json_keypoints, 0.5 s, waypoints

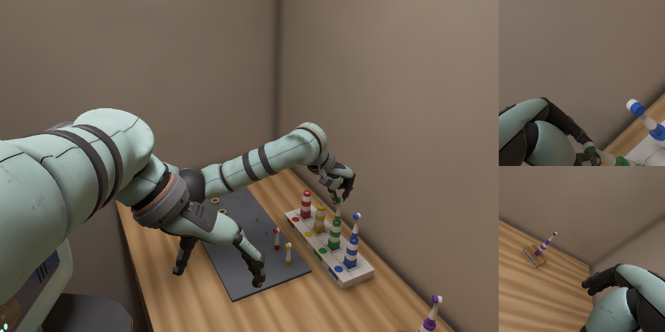R 341 32 1205, 0 0 -100, 100 0 0, 81, tips 13 -10 103, 18 89 104, 3 90 105. L 552 478 992, 3 1 -100, -84 -55 -3, 2, tips 13 -28 104, 14 -48 105, 6 -38 53. Base. Camera 423 -310 1586, -10 84 -54, 99 10 -2
{"right": {"points": [341.2, 32.7, 1325.0, 290.5, 32.3, 1205.1, 391.1, 32.4, 1204.8], "thumb": [12.6, -10.3, 103.3], "index": [17.8, 89.0, 104.3], "middle": [3.4, 89.6, 105.3]}, "left": {"points": [548.1, 477.7, 1112.2, 542.6, 472.4, 991.9, 560.9, 484.3, 992.5], "thumb": [13.1, -28.3, 103.8], "index": [14.1, -47.6, 105.3], "middle": [5.7, -38.0, 52.6]}, "base": [0.0, 0.0, 0.000]}

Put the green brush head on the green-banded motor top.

{"right": {"points": [342.5, 34.1, 1324.7, 291.9, 33.6, 1204.8, 392.5, 33.7, 1204.5]}, "left": {"points": [549.4, 479.0, 1116.3, 541.1, 472.0, 996.1, 564.0, 486.9, 996.7], "thumb": [12.7, -24.2, 104.1], "index": [13.3, -51.3, 105.7], "middle": [5.6, -38.0, 52.6]}}
